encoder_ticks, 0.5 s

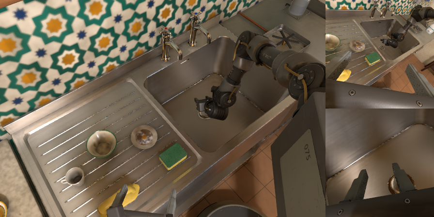R joints 32 64 -105 96 1 -79 -23, 311 -603 770, 30 -73 -61, -93 -36 -4, 50. L joints 70 36 -50 117 -61 16 -91, 461 32 1229, -8 -88 -46, -99 0 16, 110. Torso joints 850. Camera 403 199 1851, 8 -55 -83, -99 -14 0
2417,2774,859,3141,2059,1154,1786,50,2845,2460,1476,3377,1353,2227,1009,110,850

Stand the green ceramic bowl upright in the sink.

2755,2852,596,3359,2125,1138,1671,50,2845,2460,1476,3377,1353,2227,1010,110,850
